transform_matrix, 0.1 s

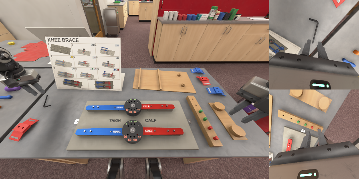R 260 -351 151, 0 0 -100, -81 -59 0, 25. L 442 523 61, 0 0 -100, -39 92 0, 24. Base. Head 0 47. Camera 120 0 427, 68 0 -73, 0 -100 0
right matrix: 0.589 -0.808 0.002 0.260 -0.808 -0.589 0.000 -0.351 0.002 -0.002 -1.000 0.151; gripper: 0.025
left matrix: -0.921 -0.389 0.000 0.442 -0.389 0.921 -0.001 0.523 0.000 -0.001 -1.000 0.061; gripper: 0.024
base: 0.000 0.000 0.000
head: 0.000 0.820

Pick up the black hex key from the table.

right matrix: 0.589 -0.808 0.002 0.260 -0.808 -0.589 0.000 -0.351 0.001 -0.002 -1.000 0.151
left matrix: -0.921 -0.389 0.000 0.442 -0.389 0.921 -0.001 0.523 0.000 -0.001 -1.000 0.056
